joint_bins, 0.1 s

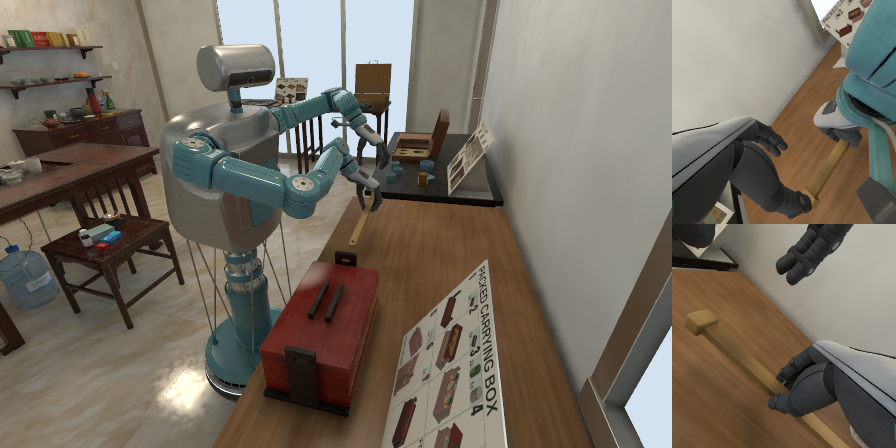R joints 80 -2 -80 94 34 -100 83, 482 89 158, 0 -1 -100, 100 3 0, 15, tips 15 35 126, 22 65 127, 4 65 127. L joints 116 59 -94 128 73 -72 58, 470 195 275, 0 0 -100, -97 25 0, 68, tips 15 -5 124, 21 -88 125, 4 -88 126. Torso joints 278. Base. Camera 697 -975 664, -26 84 -47, 96 28 -3

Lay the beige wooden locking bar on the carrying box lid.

128 129 127 129 128 128 128 1 128 128 128 128 128 128 128 128 128 128 129 128 128 128 129 127 183 128 128 128 128 128 128 128 128 128 128 128 128 128
